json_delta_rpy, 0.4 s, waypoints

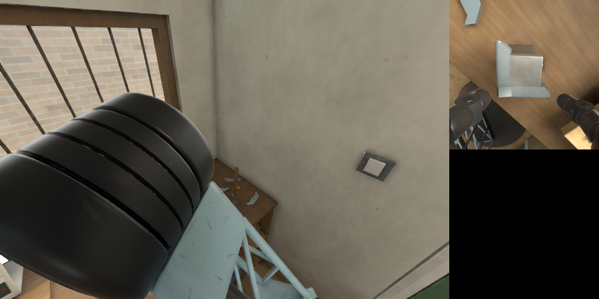R 342 437 96, 1 0 -100, 96 -28 1, 87, tips 0 -56 176, 30 124 158, 0 54 178, -30 125 157. Base. Head -12 33. Camera 27 185 841, 82 -18 -55, -21 -98 0

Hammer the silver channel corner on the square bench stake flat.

{"arm": {"position": {"x": -0.1, "y": -0.1, "z": 14.8}, "rotation": {"roll": 0.0, "pitch": 0.0, "yaw": -0.4}, "grip": 0.58, "thumb": {"thumb_x": 0.0, "thumb_y": -0.7, "thumb_z": 0.0}, "index": {"index_x": 0.0, "index_y": 1.4, "index_z": -1.0}, "middle": {"middle_x": 0.0, "middle_y": 0.1, "middle_z": 0.0}, "ring": {"ring_x": 0.0, "ring_y": -0.9, "ring_z": 0.9}}, "base": {"forward": -0.1, "left": 0.0, "turn_left": 0.0}}
